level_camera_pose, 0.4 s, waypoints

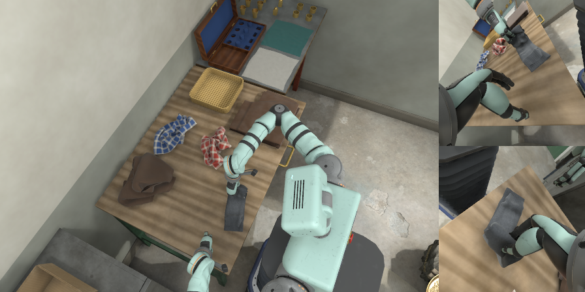R 7 1267 525, 19 89 41, -40 45 -80, 5, tips 12 26 105, 18 43 106, 1 44 105. L -105 1257 271, 0 100 0, 2 0 -100, 58, tips 13 -4 105, 17 -75 106, 4 -75 105. Base. Camera 2148, -4 86 50, 100 5 0
R502817381519589541460545420005t500500500i500500500m500500500 L474814318500600500502500400058t500500500i500500500m500500500 B500500500

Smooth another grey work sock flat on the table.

R500817375522577559471563428000t505538481i498477487m503488493 L474814318500600500501500400058 B500501500
